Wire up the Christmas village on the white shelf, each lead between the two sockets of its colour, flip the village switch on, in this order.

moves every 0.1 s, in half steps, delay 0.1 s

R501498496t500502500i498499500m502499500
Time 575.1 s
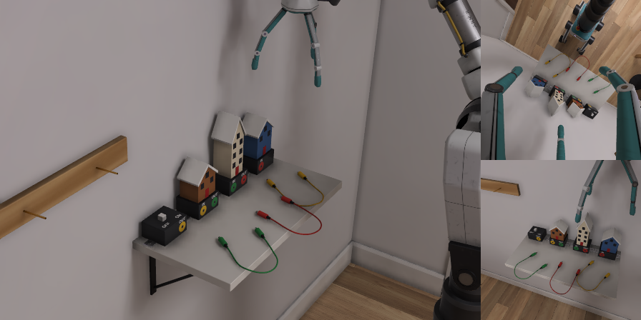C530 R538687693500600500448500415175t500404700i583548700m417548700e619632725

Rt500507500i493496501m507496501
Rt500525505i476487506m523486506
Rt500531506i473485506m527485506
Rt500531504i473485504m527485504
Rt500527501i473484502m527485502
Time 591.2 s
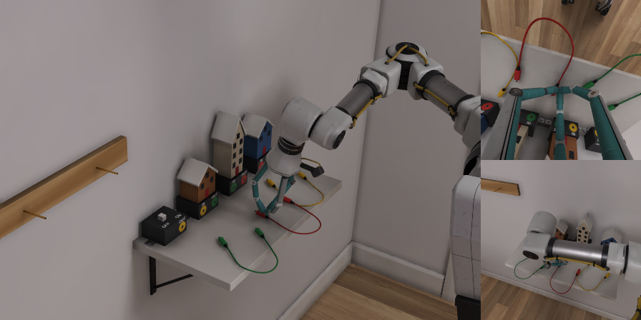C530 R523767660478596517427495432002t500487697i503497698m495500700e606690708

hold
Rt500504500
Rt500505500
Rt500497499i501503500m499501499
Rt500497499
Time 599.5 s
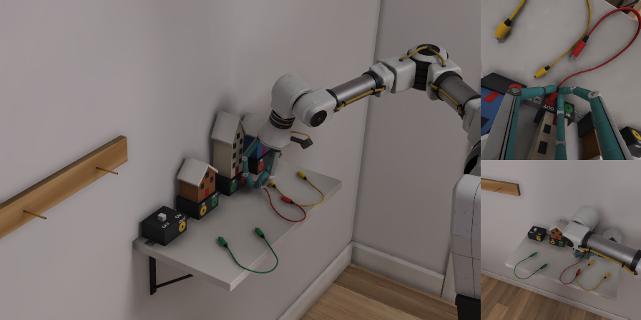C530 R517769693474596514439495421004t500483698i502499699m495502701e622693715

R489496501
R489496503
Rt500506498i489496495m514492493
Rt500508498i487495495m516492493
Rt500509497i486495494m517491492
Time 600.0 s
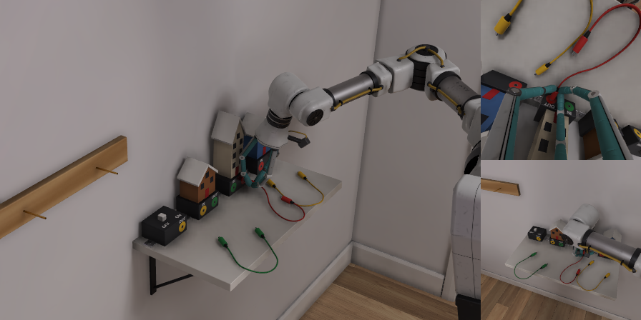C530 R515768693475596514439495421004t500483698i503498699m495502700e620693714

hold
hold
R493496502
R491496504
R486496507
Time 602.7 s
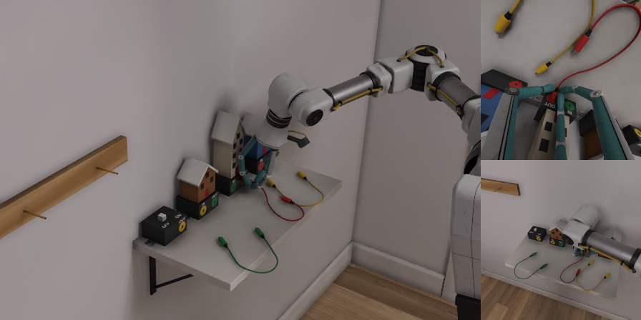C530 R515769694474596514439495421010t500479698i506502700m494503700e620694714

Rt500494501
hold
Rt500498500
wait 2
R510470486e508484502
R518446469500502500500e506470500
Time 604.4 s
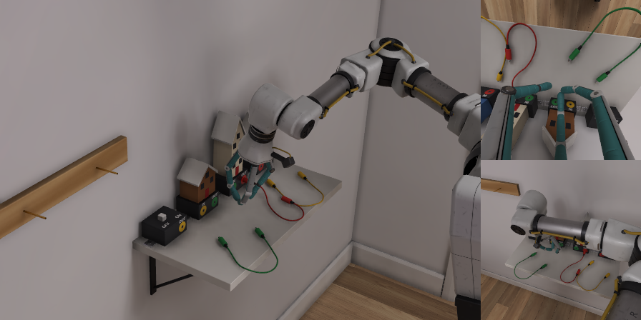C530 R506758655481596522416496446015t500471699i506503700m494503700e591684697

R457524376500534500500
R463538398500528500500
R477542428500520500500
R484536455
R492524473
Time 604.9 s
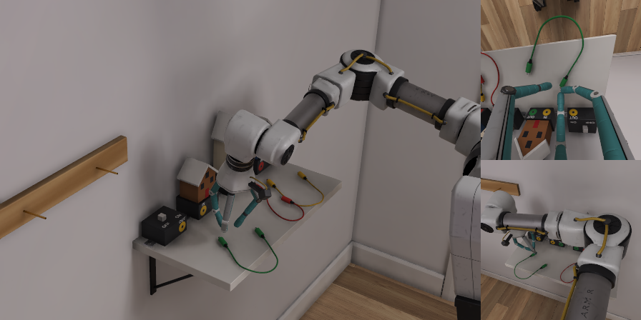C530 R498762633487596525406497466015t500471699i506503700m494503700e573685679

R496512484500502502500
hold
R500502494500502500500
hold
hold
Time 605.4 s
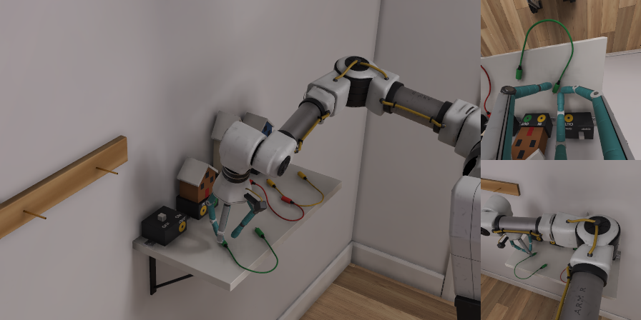C530 R497766630488596525405496468015t500471699i506503700m494503700e571687676

R500498498500500500500
hold
hold
hold
R501512496500496500500
R499524496500494502500
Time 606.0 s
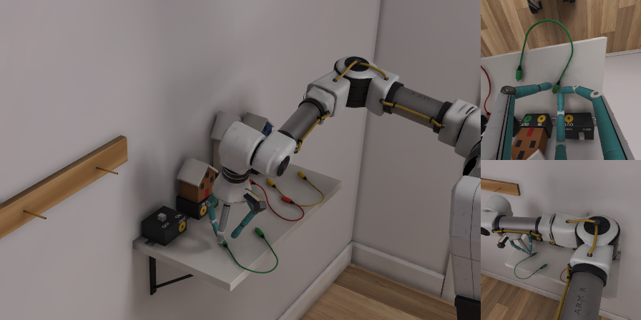C530 R497766630488596525405496469015t500471699i506503700m494503700e571687676

R499530498
R499526498
R500518498
R501512496
hold
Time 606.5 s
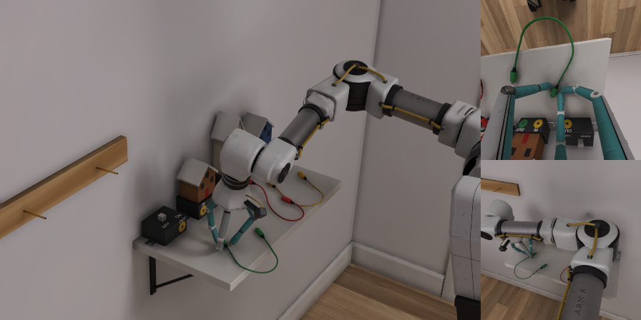C530 R497771630487596524406495466015t500471699i506503700m494503700e571690677

hold
hold
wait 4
R504504499t500505500i496498500m504498500
R506508500500498498500
R506510500t500505500
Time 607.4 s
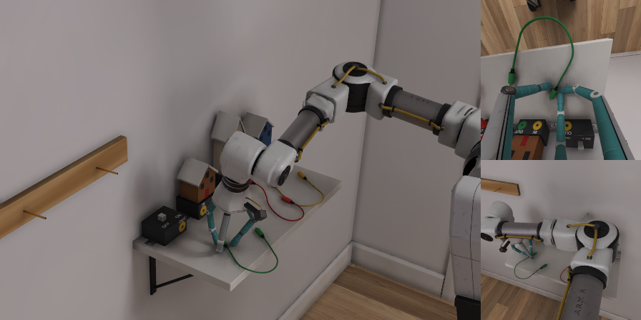C530 R497772629486596524406495466014t500473699i506502700m495503700e571691677

Rt500505500
hold
Rt500504501
Rt500504501
Rt500505500
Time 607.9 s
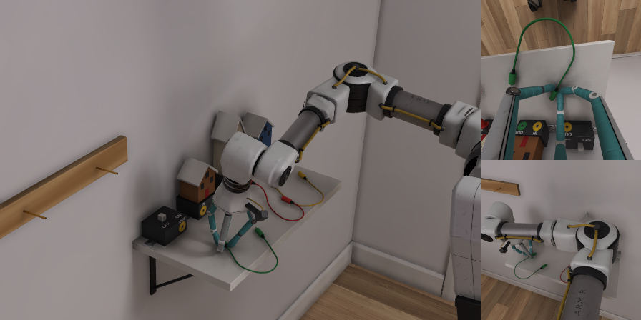C530 R497772629487596524406496465008t500480699i503503700m494502701e571691677

Rt500501499i498499499
Rt500505498i493496497m509496496
Rt500509497i488493495m515493494
Rt500512497i485492494m518491492
Rt500510497
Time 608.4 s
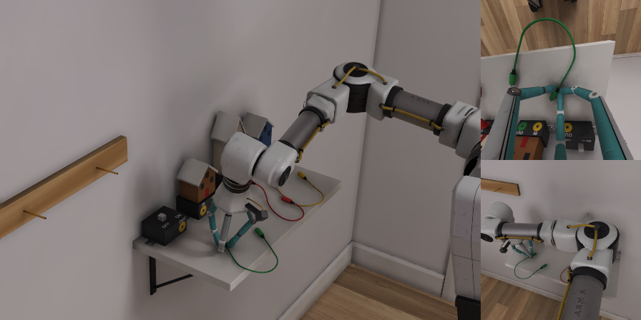C530 R497772630487596524406496465004t500483699i503501699m494502701e571691677

R500504498i486494494
R500496498
R500488498
R500476498
R500466498t500507498i488495495m515492493e504478501
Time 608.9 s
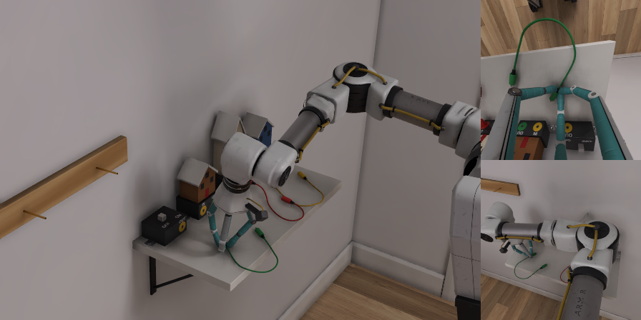C530 R497772630487596524406496465003t500484698i502499699m495503701e571691677

R500464498t500505499i490496496m513493494
R500470498
hold
hold
hold
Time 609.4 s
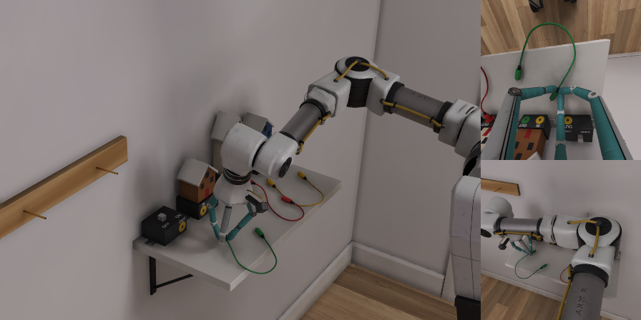C530 R497767630487596524406496465004t500484699i502499699m495503701e572688677

hold
hold
R510480519500488500500
R520464544502472500500
R534460579501454502500
R544470606501440502500
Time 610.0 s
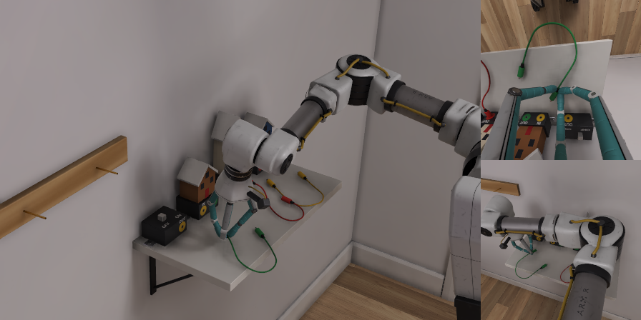C530 R498765632486596524408496461004t500484699i502499699m495503701e574687679

R548488621502430500500e614502615
R545506626502428500500e618514607
R528526612502438500500e599526584
R508542593502454500500e572534559
R490540564502470500500e539532532
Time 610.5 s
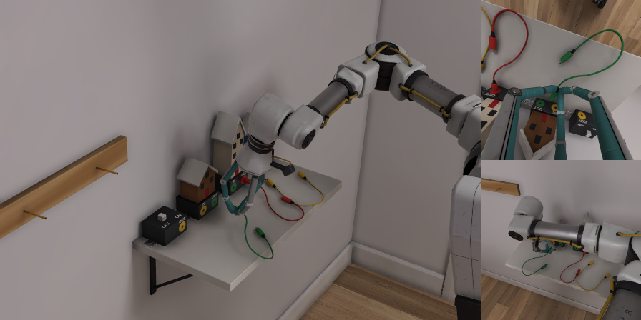C530 R505763654476596516433496426004t500484699i502499699m495503701e594687700

R480530540e517522515
R483516520e501512502
R485506511
hold
hold
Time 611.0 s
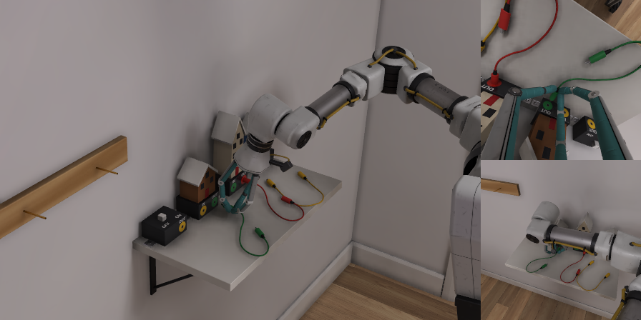C530 R503769663474596513443496418004t500484699i502499699m495503701e598691703

hold
hold
hold
hold
hold
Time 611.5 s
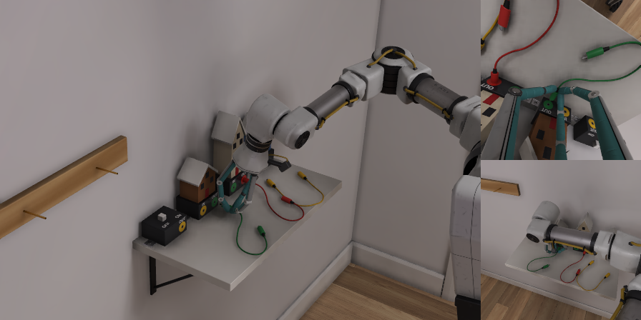C530 R502769663474596514443496418004t500484699i502499699m495503701e598691703

hold
R496498501
R489498503498500500500
R486498507
R484498506
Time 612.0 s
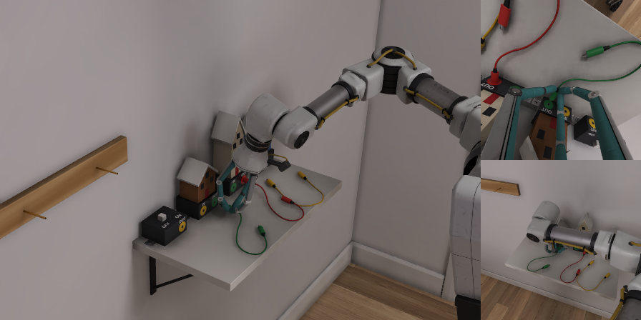C530 R502769663474596513443496418004t500484699i502499699m495503701e597691703

R486498505
R489496503
R489496503
R491496504
R491496504
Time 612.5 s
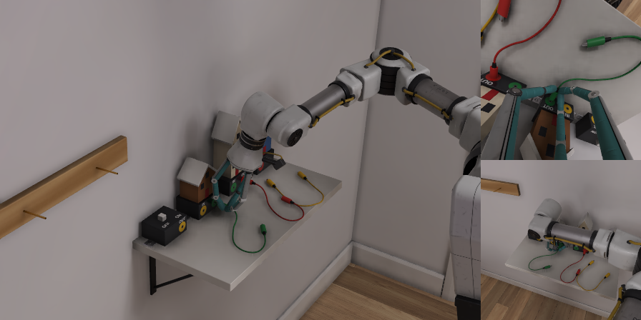C530 R499769665474596513443495418004t500484699i502499699m495503701e596691702

R491496504
Rt500507498i489496495m514492494
Rt500509498i487495495m516491493
Rt500510497i485494494m517491492
hold
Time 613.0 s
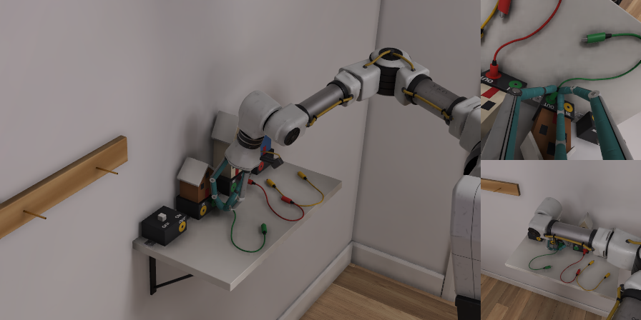C530 R498768665475596512443495418004t500484699i503499699m495502700e596691702

hold
R491498502
R489498503
R486496507
R484496508
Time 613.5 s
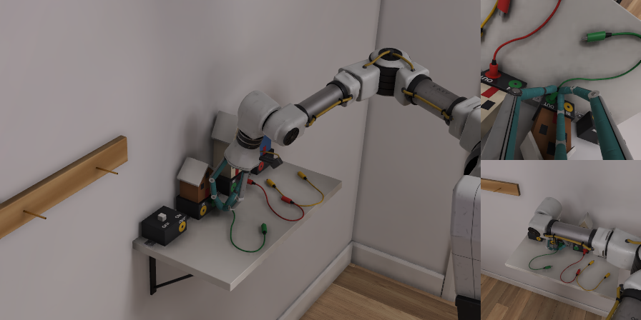C530 R497769665475596512443496418003t500484698i503499699m496502700e595691702

R481496510501498502500
R479496509
hold
hold
hold
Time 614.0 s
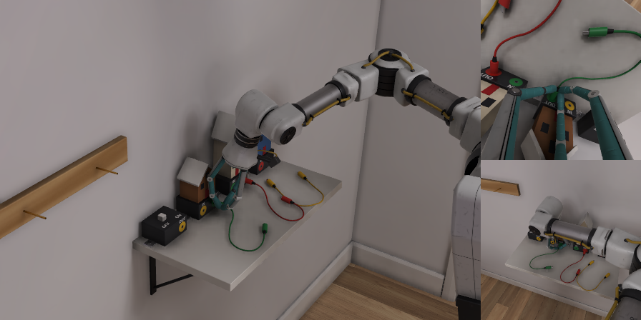C530 R496768666475596512443496418004t500483698i503498699m496502700e594692701

R493496502
R498498500
R505498497
R508500494
R508500494
hold
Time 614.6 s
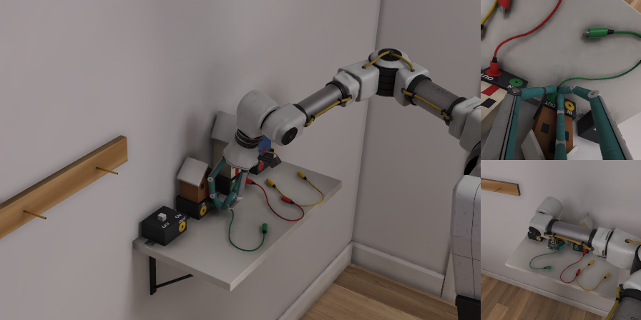C530 R497768666474596513443495418003t500484698i503498699m496502700e595692702

Rt500506499i490497496m512494495
Rt500507498i489497495
Rt500508498i488496495m514492494
R503498497t500509497i486495494m516491492
Rt500496500i503505501m499501499
Rt500497499
hold
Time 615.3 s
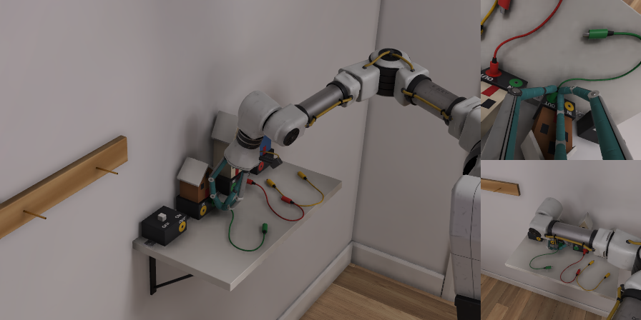C530 R497769666474596513443495418004t500483698i503499699m495502700e596692702

Rt500496500i501502500
Rt500493501
Rt500492502
Rt500494501
hold
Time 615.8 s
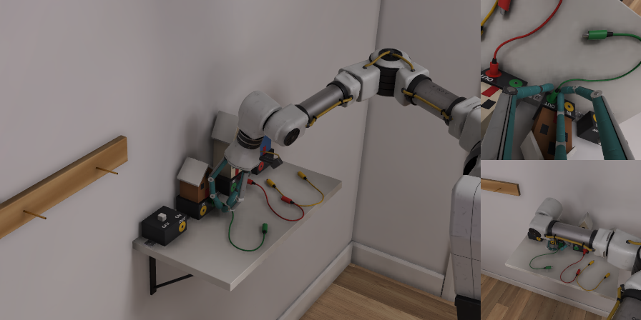C530 R497769666474596513443495418014t500474699i506503700m494503700e596692702

Rm501500500
Rm502500499
hold
Rm501500500
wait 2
R512472486
R523450475500506500500e504470499
R537434458500526500500
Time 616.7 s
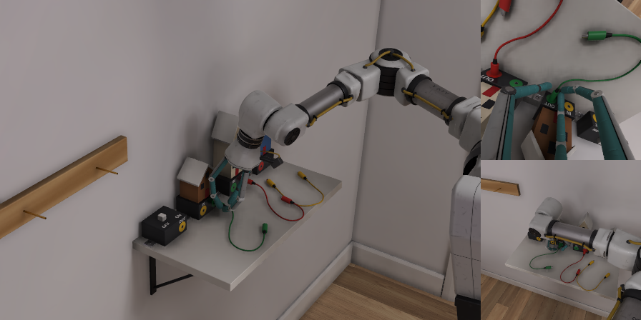C530 R498767665474596513443495418016t500471699i506503700m494504700e596692702

R550438448500550500500
R553456443500570498500
R550474447500584498500
R546486448500588498500e461478466
R544492449499590498500e460480463
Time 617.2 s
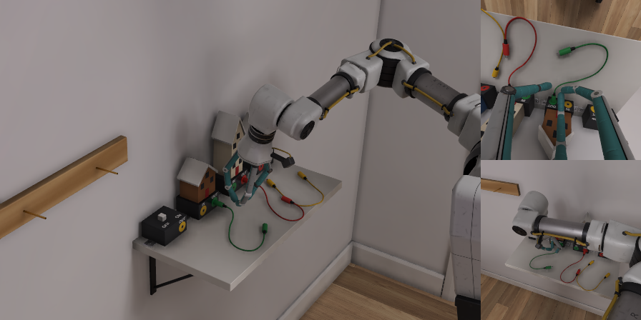C530 R507758657480596521417495444016t500471699i506503700m494504700e594685699

R544496449498592500500e462482464
R543504451498590500500
R539520458500580500500
R531536465500566498500
R523542475500548498500
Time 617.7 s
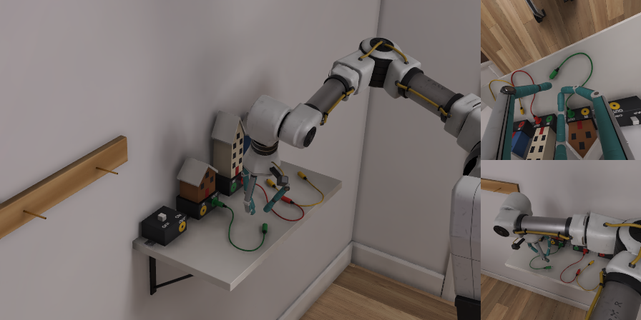C530 R516759648495596527400495498016t500471699i506503700m494504700e586682692

R515536483500532500500
R509524488500518500500
R506514491500510500500
hold
hold
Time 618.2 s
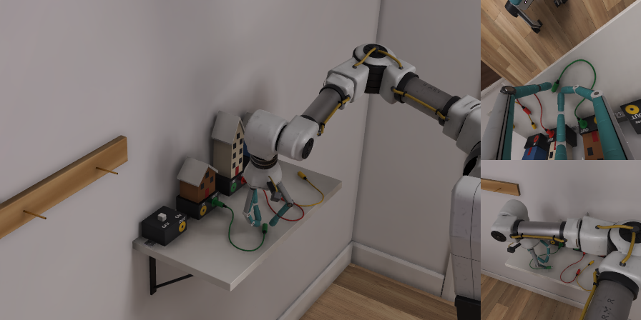C530 R519765646501596528402496517016t500471699i506503700m494504700e583685690

hold
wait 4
R502512499
R502526499500498502500
R502532499
R500528498
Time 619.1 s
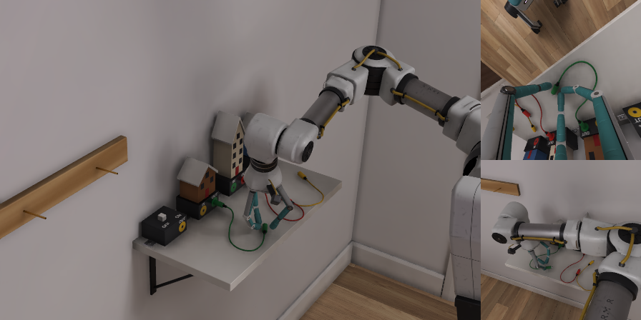C530 R519768646501596527402496517016t500471699i506503700m494504700e583686690

R500518498
R501510496500500500500
hold
hold
hold
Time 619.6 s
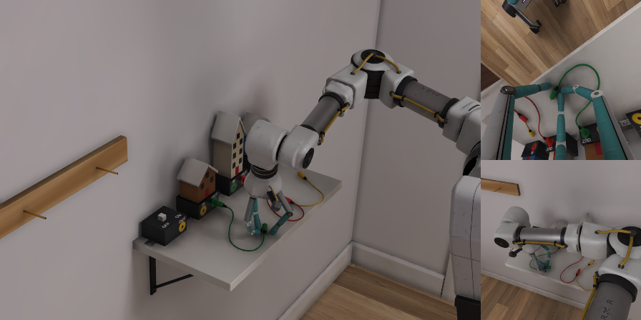C530 R519772646500596527402496517016t500471699i506503700m494504700e583688691

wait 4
R502504499t500504500i496498500m504498500
R503510497
Rt500504500
Rt500504500
R504508499500502498500
Rt500504501
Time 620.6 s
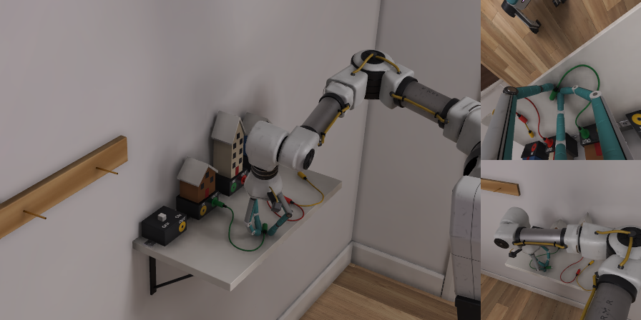C530 R519772646500596527402495517011t500476699i504503700m494503701e583689691

Rt500504501
Rt500505500
R500508500t500506500
Rt500506500
Rt500501500
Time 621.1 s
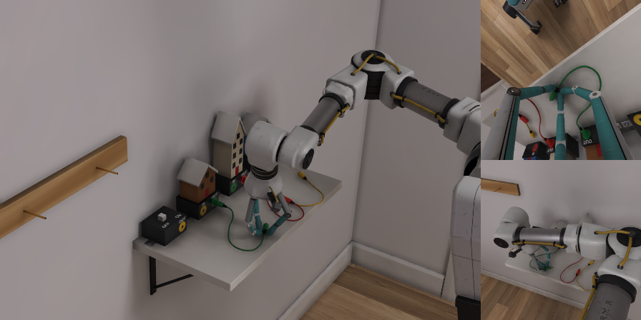C530 R520772646501596527402496518007t500481700i504502700m494503701e583689691

Rt500504498i494496497m509496496
Rt500508497i489493495m514492494
Rt500511496i485492493m518490491
R502498499m518491492
R502488499t500509498m517491492
